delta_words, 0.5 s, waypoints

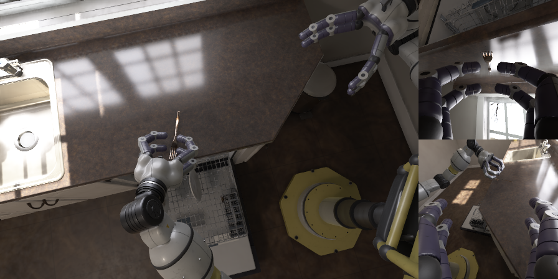R 392 759 429, -75 40 -53, -50 18 84, 202, tips 29 -117 235, 29 116 235, -29 116 235, -29 -116 235. L -134 927 198, 12 67 73, -99 0 17, 35, tips 29 31 211, 29 -29 211, -29 -29 210, -29 29 211. Camera 1892, 0 98 22, 100 0 0

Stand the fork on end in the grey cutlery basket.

R right 0 L right 2 down 27 away 1 ccw 1 close 4t500497500i500501500m500501500r500499500
